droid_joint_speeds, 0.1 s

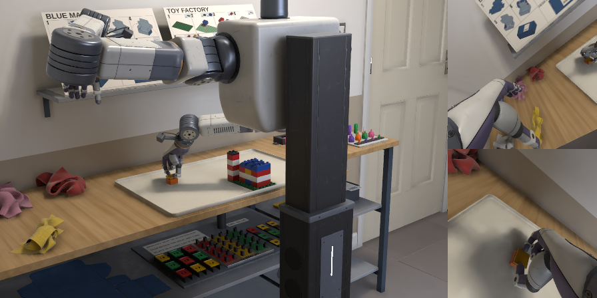R joints 44 10 -67 71 15 -64 64, 603 7 25, -5 6 -100, 100 -2 -5, 16, tips 16 25 107, 17 67 108, 6 45 63, -10 43 56, -22 42 51. L joints 67 106 -51 137 85 -66 37, 379 380 397, 0 0 -100, -100 0 0, 96, tips 15 12 123, 21 -106 124, 4 -106 125, -13 -107 122, -28 -104 102. Torso joints 785. Base. Camera -1052 956 658, 78 -56 -27, -59 -81 -3

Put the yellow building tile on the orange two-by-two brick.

[0.01, 0.02, 0.01, 0.06, 0.01, -0.05, 0.00, 0.80, -0.011, -0.025, 0.000, -0.005, 0.026, 0.000, 0.000, 0.000, 0.000, 0.000, 0.000, 0.000, 0.000, 0.000, 0.000, 0.00, 0.01, 0.00, 0.01, 0.01, 0.00, 0.00, 0.00, 0.000, 0.000, 0.000, 0.000, 0.000, 0.000, 0.000, 0.000, 0.000, 0.000, 0.000, 0.000, 0.000, 0.000, 0.000, 0.000, 0.000, 0.000, 0.00]
